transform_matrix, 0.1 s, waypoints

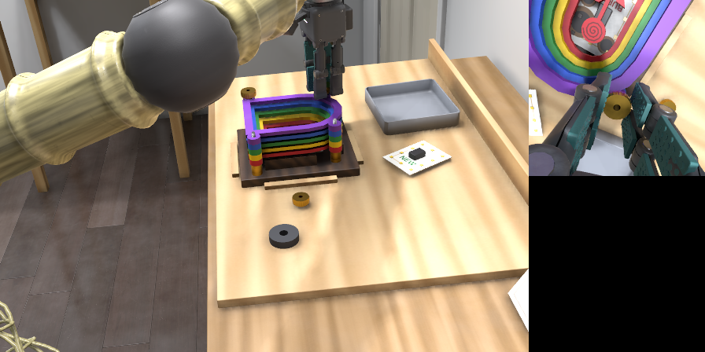R 800 -164 121, 0 0 -100, 14 99 0, 24. Camera 277 -1131 640, 32 78 -54, 90 -42 -8
matrix: -0.990 0.141 0.002 0.800 0.141 0.990 0.000 -0.164 -0.002 0.000 -1.000 0.121; gripper: 0.024

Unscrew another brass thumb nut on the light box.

matrix: -0.904 0.427 0.001 0.800 0.427 0.904 0.000 -0.164 -0.001 0.000 -1.000 0.121; gripper: 0.036
